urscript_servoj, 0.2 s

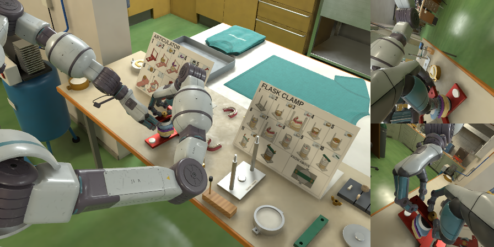R joints 79 16 -54 76 87 -85 -57, 730 82 125, -1 2 -100, -28 96 2, 2, tips 11 41 134, 40 71 136, 8 56 88. L joints 122 50 -127 119 52 -17 -11, 656 83 122, 58 -4 -81, 7 100 0, 26, tips 22 -33 153, 30 -80 154, 7 -81 154. Torso joints 511. Base. Camera -7 -818 1051, 53 55 -64, 72 -69 0
servoj([1.3750, 0.2810, -0.9479, 1.3276, 1.5196, -1.4865, -0.9957]) # right
rq_move(251) # right
set_thumb([0.011, 0.041, 0.134]) # right
set_index([0.040, 0.071, 0.136]) # right
set_middle([0.008, 0.056, 0.088]) # right
servoj([2.1333, 0.8646, -2.2086, 2.0829, 0.9112, -0.2888, -0.1862]) # left
rq_move(198) # left
set_thumb([0.022, -0.033, 0.153]) # left
set_index([0.030, -0.080, 0.154]) # left
set_middle([0.007, -0.081, 0.154]) # left
set_torso([0.511])
set_base([0.000, 0.000, 0.0000])

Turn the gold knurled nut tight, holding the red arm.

rq_move(254) # right
set_thumb([0.017, 0.044, 0.133]) # right
set_index([0.035, 0.067, 0.134]) # right
servoj([2.1344, 0.8651, -2.2095, 2.0835, 0.9122, -0.2887, -0.1865]) # left
rq_move(230) # left
set_thumb([0.024, -0.051, 0.148]) # left
set_index([0.029, -0.068, 0.151]) # left
set_middle([0.006, -0.075, 0.153]) # left
set_base([0.000, 0.000, 0.0001])
